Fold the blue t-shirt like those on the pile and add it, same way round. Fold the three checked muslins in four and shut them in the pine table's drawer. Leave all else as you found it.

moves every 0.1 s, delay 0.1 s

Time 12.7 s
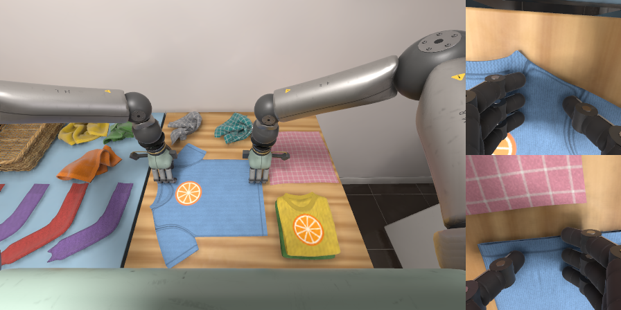C555 R524655345500600500500500400036t500472645i523526647m500526647r477526647e581540323 L442656345500600500501500600037t500529645i523474646m500474646r477474646e391544309 E500554

Rt500505500i500495500m500495500r500495500 Lt500495500i500504500m500504500r500504500
Rt500505500i500495500m500495500r500495500 Lt500495500i500504500m500505500r500504500
Rt500505500i500495500m500495500r500495500 Lt500495500i500504500r500504500
Rt500505500i500495500m500495500r500495500 Lt500495500i500504500m500504500r500504500
Rt500505500i500495500m500495500r500495500 Lt500495500i500504500m500504500r500504500
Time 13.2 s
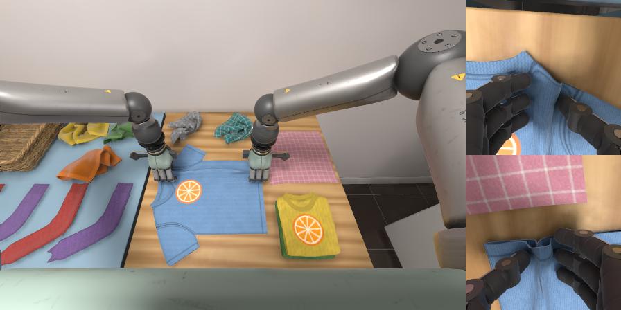C555 R524655345500600500500500400024t500478645i523519647m500519647r477519647e581540323 L442656345500600500501500600026t500523645i523480646m500480646r477479646e391544309 E500554

Rt500505500i500495500m500495500r500495500 Lt500495500i500504500m500504500r500504500
Rt500505500i500495500m500495500r500495500 Lt500495500i500504500m500504500r500504500
Rt500505500i500495500m500495500r500495500 Lt500495500i500504500m500504500r500504500
R501502498t500505500i500495500m500495500r500495500 Lt500495500i500504500m500504500r500504500
Rt500505500i500495500m500495500r500495500 Lt500496500i500504500m500504500r500504500
